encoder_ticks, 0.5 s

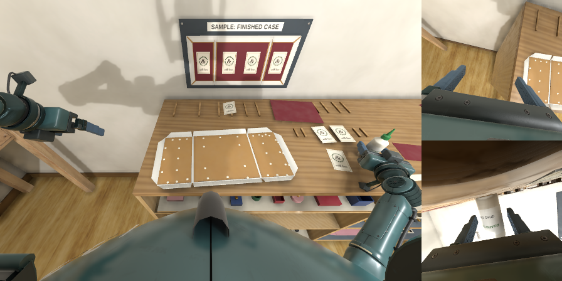R joints 4 8 47 98 40 -36 144, 467 -586 47, 88 -41 -23, 43 90 1, 65. L joints 96 91 -92 128 73 -69 40, 423 374 175, 51 0 -86, 0 -100 0, 110. Torso joints 421. Base. Head 0 48. Camera 108 0 488, 67 0 -74, 0 -100 0
2090,2134,2585,3160,2502,1635,3681,65,3136,3078,1003,3502,2877,1261,2508,110,421,0,0,2048,2048,2594

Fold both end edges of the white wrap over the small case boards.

2074,2114,2605,3239,2482,1583,3711,110,3136,3078,1003,3502,2877,1261,2507,110,421,0,0,2048,2047,2594
